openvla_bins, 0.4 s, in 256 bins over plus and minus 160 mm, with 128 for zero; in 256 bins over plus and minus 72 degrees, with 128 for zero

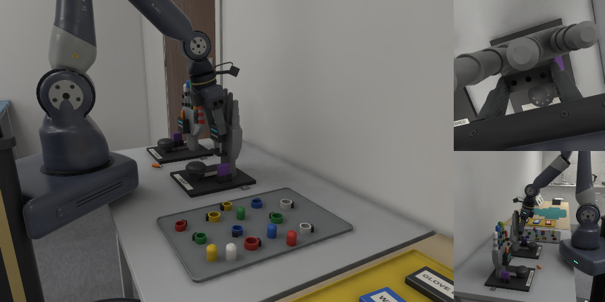R -28 -65 895, 23 88 40, 46 26 -85, 55. Base. Camera 362, 0 -95 -30

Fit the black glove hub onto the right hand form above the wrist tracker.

128 143 133 128 128 128 114 128 128 128
